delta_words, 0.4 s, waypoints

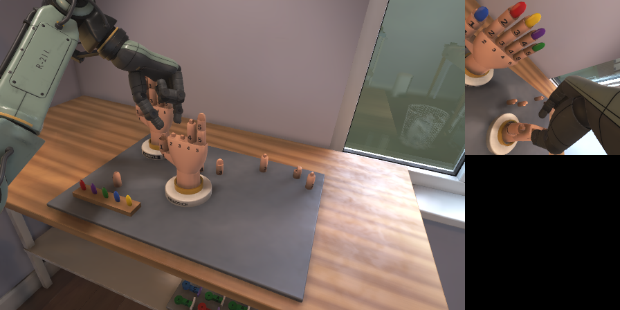R -127 258 568, 33 89 -32, 71 -1 70, 15, tips 19 32 148, 21 78 150, 8 54 78, -13 50 70. Base. Camera 1206, 3 52 85, 100 -6 0

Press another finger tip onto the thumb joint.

R right 129 down 6 away 46 tipaway 5 cw 19 tipleft 4 open 1t500499500i500501500m500498510r500498509 B500500500
